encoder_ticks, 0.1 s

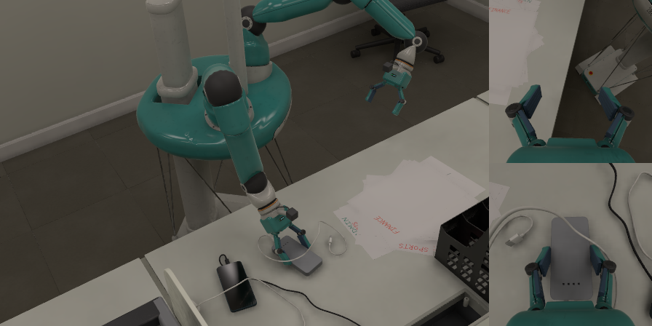R joints 62 36 126 159 35 -13, 354 -561 19, 55 -34 -76, -53 -85 0, 66. L joints -5 63 66 18 73 57, 529 9 121, -38 -55 -74, -83 56 0, 96. Torso joints 541. Camera 581 -1623 1276, -24 72 -65, 97 25 -8
2749,2453,3478,3856,2448,1901,66,1989,2769,2799,2255,2880,2692,96,541

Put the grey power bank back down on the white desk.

2742,2454,3478,3881,2443,1885,55,1989,2768,2800,2255,2879,2692,96,541
